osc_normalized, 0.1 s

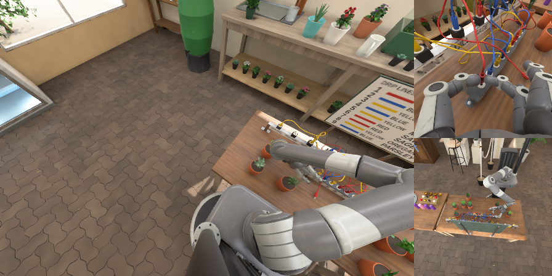R 541 -137 83, 40 -72 -56, -86 -51 5, 6, tips 0 -17 159, 30 93 177, 0 12 161, -30 93 177. Base. Head 35 61. Camera -6 194 857, 40 28 -87, 57 -82 0

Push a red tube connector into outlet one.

[0.000, 0.000, 0.000, 0.000, 0.000, 0.000, 1.00, 0.000, 0.000, 0.000, 0.000, 0.013, -0.005, 0.000, 0.000, 0.000, 0.000, 0.013, -0.005, 0.000, 0.000, 0.000, 0.000, 0.000]
